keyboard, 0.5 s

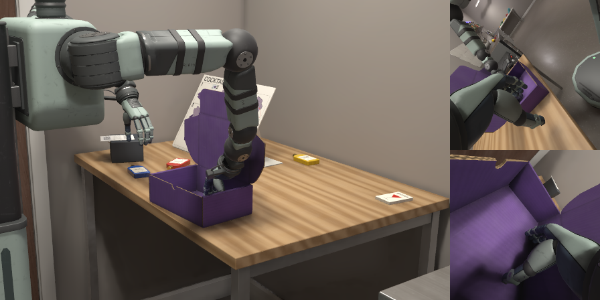R -20 533 1498, 4 100 4, -52 -2 85, 81, tips 11 -10 102, 18 89 104, 2 90 106, -11 91 102. L -251 387 1610, 4 100 -4, -62 6 79, 64, tips 12 -1 104, 18 -77 105, 3 -78 105, -10 -78 102. Base. Camera 1307, 0 25 97, 100 -1 0

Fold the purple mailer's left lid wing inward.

R> a8 r19 w5 q1 thumb 1 -1 1 middle 2 3 -1
